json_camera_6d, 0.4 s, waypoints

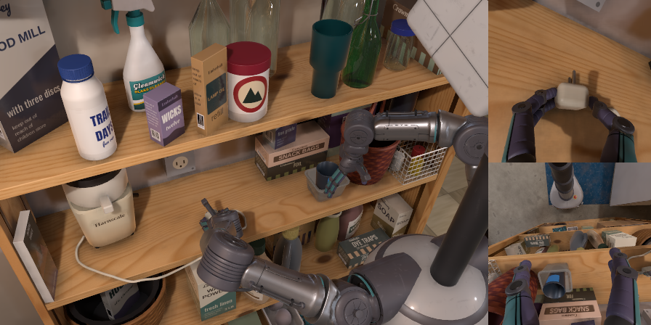R 240 56 1055, 0 75 67, -92 26 -30, 83, tips 0 -50 96, 8 49 97, -8 49 97. L -84 146 1194, -27 0 96, 82 -53 23, 33, tips 0 25 96, 8 -18 97, -8 -20 96. Camera 927, 0 -75 -67
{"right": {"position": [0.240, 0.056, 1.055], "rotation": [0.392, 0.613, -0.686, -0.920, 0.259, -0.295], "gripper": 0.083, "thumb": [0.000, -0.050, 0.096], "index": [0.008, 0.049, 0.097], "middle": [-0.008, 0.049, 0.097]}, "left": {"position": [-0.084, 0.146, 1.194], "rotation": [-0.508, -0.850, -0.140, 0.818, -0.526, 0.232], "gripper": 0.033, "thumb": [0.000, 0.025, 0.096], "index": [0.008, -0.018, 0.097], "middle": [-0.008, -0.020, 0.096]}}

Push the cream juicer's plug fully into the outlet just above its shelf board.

{"right": {"position": [0.241, 0.055, 1.056], "rotation": [0.392, 0.613, -0.686, -0.920, 0.257, -0.296], "gripper": 0.083, "thumb": [0.000, -0.050, 0.096], "index": [0.008, 0.049, 0.097], "middle": [-0.008, 0.049, 0.097]}, "left": {"position": [-0.085, 0.147, 1.196], "rotation": [-0.440, -0.839, -0.321, 0.818, -0.522, 0.242], "gripper": 0.018, "thumb": [0.000, 0.011, 0.093], "index": [0.008, -0.011, 0.094], "middle": [-0.008, -0.009, 0.094]}}
